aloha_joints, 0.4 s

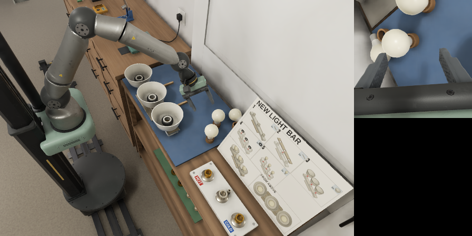R joints 18 28 -8 96 -25 31 -69, 591 -313 146, 30 -43 -85, -82 34 -46, 75. Torso joints 475. Base. Camera 147 -887 953, 30 55 -78, 88 -47 1
[0.318, 0.487, -0.134, 1.675, -0.429, 0.543, -1.203, 0.68, 0.475, 0.000, 0.000, 0.000]

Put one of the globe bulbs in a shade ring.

[0.364, 0.526, -0.047, 1.630, -0.679, 0.515, -1.706, 0.68, 0.475, 0.000, 0.000, 0.000]
